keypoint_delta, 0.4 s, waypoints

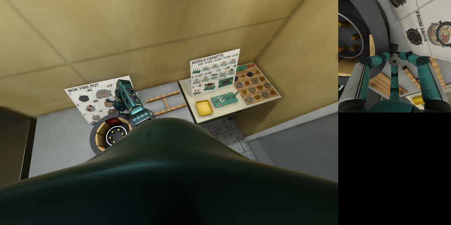R -296 774 355, 1 100 0, 71 -1 71, 25, tips 0 -21 154, 18 10 154, -18 11 154. Base. Camera 911, 0 91 41, 100 0 0

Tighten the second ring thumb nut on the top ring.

R501501501504500536493500462t500529481i465480471m534480472 B500500500
